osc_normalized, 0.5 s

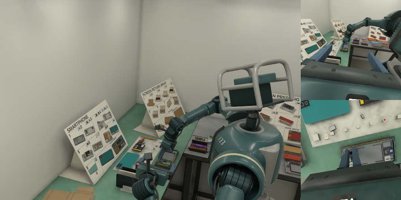R 438 -273 53, 32 0 -95, 0 -100 0, 10. L 346 109 255, 5 -99 -10, -99 -4 -10, 110. Base. Camera 67 1150 936, 28 -89 -36, -94 -32 6

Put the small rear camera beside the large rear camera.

[-0.003, 0.001, -0.033, 0.000, 0.000, 0.000, 0.85, 0.000, 0.000, 0.000, 0.000, 0.000, 0.000, -1.00, 0.000, 0.000, 0.000]
